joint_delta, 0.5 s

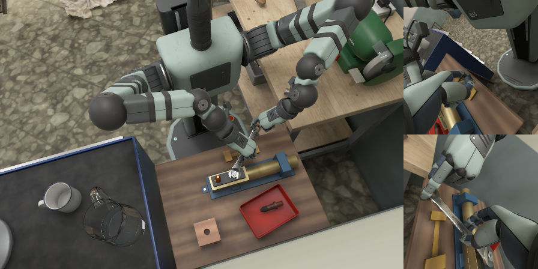R joints 136 25 73 128 49 1 -23, 397 9 81, 4 2 -100, 74 67 4, 14, tips 12 24 105, 20 50 106, 5 51 105, -8 36 47. L joints 149 43 54 125 40 -45 -95, 341 123 88, 3 19 -98, 21 96 20, 0, tips 28 -66 79, 25 -95 101, 5 -34 54, -8 -32 49. Torso joints 639. Base. Camera 664 -185 937, -40 9 -91, 35 93 -6

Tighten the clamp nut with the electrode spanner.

R498467507482533512561487t500506498i499498499m500498499r500500500 L495484472452513470416500t500500500i497516504m500500500r500500500 B500500500
